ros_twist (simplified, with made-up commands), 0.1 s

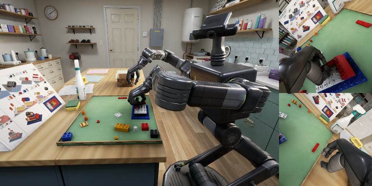R 450 -287 114, 3 0 -100, 99 10 3, 15, tips 15 32 124, 24 62 125, 6 62 125, -10 40 66, -22 39 60. L 454 -46 49, 5 0 -100, -100 8 -5, 0, tips 18 -37 106, 19 -53 107, 7 -44 67, -10 -42 60, -21 -41 54. Base. Camera 513 646 392, -11 -93 -35, -99 11 1

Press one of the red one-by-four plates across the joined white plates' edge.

right_twist: {linear: {x: 0.000, y: 0.000, z: 0.000}, angular: {x: 0.00, y: 0.00, z: 0.00}}
right_gripper: {position: 0.015}
right_thumb: {thumb_x: 0.000, thumb_y: 0.000, thumb_z: 0.000}
right_index: {index_x: 0.000, index_y: 0.000, index_z: 0.000}
right_middle: {middle_x: 0.000, middle_y: 0.000, middle_z: 0.000}
right_ring: {ring_x: 0.000, ring_y: 0.000, ring_z: 0.000}
right_little: {little_x: 0.000, little_y: 0.000, little_z: 0.000}
left_twist: {linear: {x: -0.001, y: 0.003, z: -0.026}, angular: {x: 0.00, y: 0.00, z: 0.00}}
left_gripper: {position: 0.000}
left_thumb: {thumb_x: 0.000, thumb_y: 0.000, thumb_z: 0.000}
left_index: {index_x: 0.000, index_y: 0.000, index_z: 0.000}
left_middle: {middle_x: 0.000, middle_y: 0.000, middle_z: 0.000}
left_ring: {ring_x: 0.000, ring_y: 0.000, ring_z: 0.000}
left_little: {little_x: 0.000, little_y: 0.000, little_z: 0.000}
cmd_vel: {linear: {x: 0.000, y: 0.000}, angular: {z: 0.00}}
